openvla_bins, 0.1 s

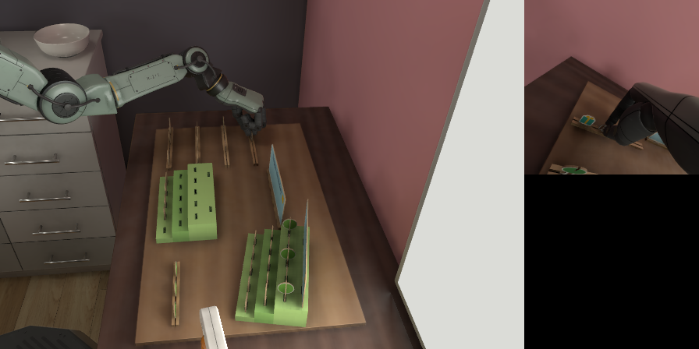R -30 -127 1349, 10 76 64, 99 -3 -13, 0, tips 19 47 149, 22 63 150, 8 52 87, -14 48 78. Base. Camera 797, 3 -78 -63

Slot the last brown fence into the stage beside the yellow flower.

128 123 124 128 128 128 0 128 129 127 128 128 128 127 128 126 128 128 127 128 128 128
